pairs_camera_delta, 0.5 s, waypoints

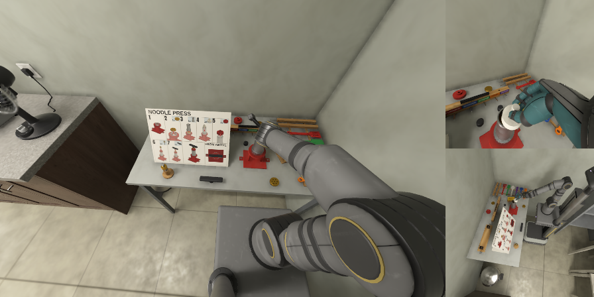R 177 -68 642, -24 12 96, 89 -37 27, 9, tips 13 28 104, 18 50 105, 4 50 105. Base. Head 3 54. Camera 737, 0 -59 -81

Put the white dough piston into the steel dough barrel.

position x=+5 y=-5 z=+28 rotation rx=-0.5 ry=+0.1 rz=-0.1 grip=-9 thumb thumb_x=+1 thumb_y=+14 thumb_z=-5 index index_x=-1 index_y=-10 index_z=-4 middle middle_x=+0 middle_y=-5 middle_z=-2 | base forward=+0 left=+0 turn_left=+0.0 | head pan=-0.1 tilt=-0.1
